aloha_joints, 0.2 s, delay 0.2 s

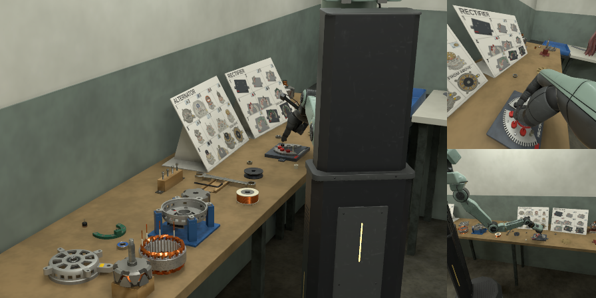R joints 3 27 73 9 -55 30, 808 28 75, 21 43 -88, 90 -43 1, 4, tips 20 39 149, 22 69 150, 8 54 76, -13 52 68. Torso joints 725. Base. Camera -1744 479 884, 95 -8 -32, -8 -100 0
[0.058, 0.473, 1.270, 0.155, -0.953, 0.516, 0.03, 0.020, 0.039, 0.149, 0.022, 0.069, 0.150, 0.008, 0.054, 0.076, -0.013, 0.052, 0.068, 0.725, 0.000, 0.000, 0.000]

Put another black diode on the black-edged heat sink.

[0.083, 0.582, 1.021, 0.162, -0.806, 0.492, 0.00, 0.021, 0.047, 0.147, 0.022, 0.061, 0.148, 0.008, 0.054, 0.077, -0.013, 0.052, 0.068, 0.725, 0.000, 0.000, 0.000]
